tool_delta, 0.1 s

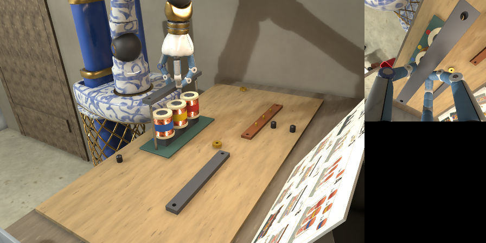R -42 316 852, -12 99 3, 83 11 -55, 23, tips 0 -27 146, 3 15 140, -8 15 140. Base. Camera 498, -4 46 89, 100 9 0

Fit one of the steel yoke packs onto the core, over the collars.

R501498500500500500485t500530485i488480486m513483488 B500500500
